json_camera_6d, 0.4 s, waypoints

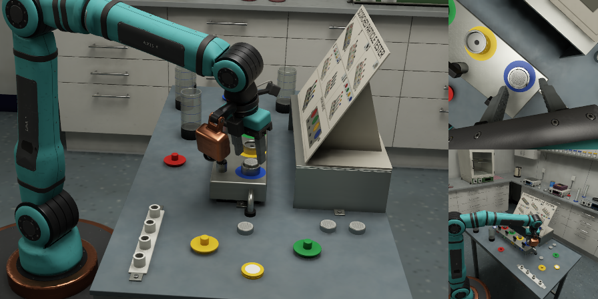R 59 9 1431, 13 80 59, 76 30 -58, 54. Base. Camera 753, 2 -90 -44
{"arm": {"position": [0.059, 0.009, 1.431], "rotation": [0.640, -0.522, 0.564, 0.757, 0.301, -0.580], "gripper": 0.054}, "base": [0.000, 0.000, 0.000]}

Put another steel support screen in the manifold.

{"arm": {"position": [0.047, 0.101, 1.337], "rotation": [0.267, -0.451, 0.852, 0.964, 0.135, -0.230], "gripper": 0.054}, "base": [0.000, 0.000, 0.000]}
